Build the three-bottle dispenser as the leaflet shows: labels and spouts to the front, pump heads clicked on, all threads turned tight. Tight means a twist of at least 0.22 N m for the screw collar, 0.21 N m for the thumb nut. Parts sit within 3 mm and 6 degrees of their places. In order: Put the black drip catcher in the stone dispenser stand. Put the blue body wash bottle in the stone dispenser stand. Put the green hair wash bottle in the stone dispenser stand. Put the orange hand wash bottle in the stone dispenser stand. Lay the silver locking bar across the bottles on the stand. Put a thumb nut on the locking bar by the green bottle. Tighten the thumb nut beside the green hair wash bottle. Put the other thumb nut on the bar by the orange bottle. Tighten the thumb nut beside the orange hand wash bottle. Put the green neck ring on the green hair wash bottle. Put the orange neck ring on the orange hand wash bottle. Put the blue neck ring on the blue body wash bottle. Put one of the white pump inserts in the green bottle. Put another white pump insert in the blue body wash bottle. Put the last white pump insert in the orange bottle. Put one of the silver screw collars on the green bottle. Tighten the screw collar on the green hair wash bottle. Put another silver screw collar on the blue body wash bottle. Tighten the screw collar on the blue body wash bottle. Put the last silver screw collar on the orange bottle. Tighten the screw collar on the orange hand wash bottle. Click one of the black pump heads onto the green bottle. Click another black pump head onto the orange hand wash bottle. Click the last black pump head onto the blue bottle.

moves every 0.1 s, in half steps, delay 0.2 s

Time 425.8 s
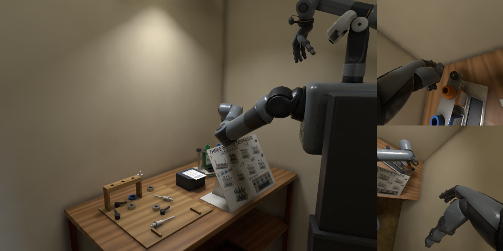C513 R640488563535592482490522597096t517487622i529606623m506607625r482607621e701466508 L571610644500600498467498405000t546415592i531381616m506456592r487453598e548575536

Lt498503502m500500497r500500494
L495484496r500499495
L490456488t499500499
L472448468
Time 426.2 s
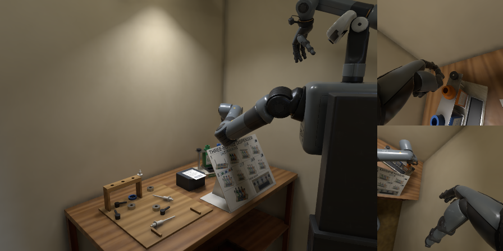C513 R640488563535592482490522597096t517487622i529606623m506607625r482607621e701466508 L571610644500600498467498405000t537422595i530390620m506459565r487463563e548575536

L450464442
L437484424
L431500419
L428512418
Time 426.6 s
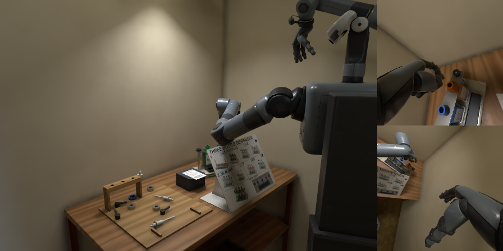C513 R641488563535592482490523597096t517487622i529606623m506607625r482607621e701466508 L565602638500600498467498405000t536422594i530390620m506460564r487462559e542573530

L431520419
L434524419
L432524420
L432524420
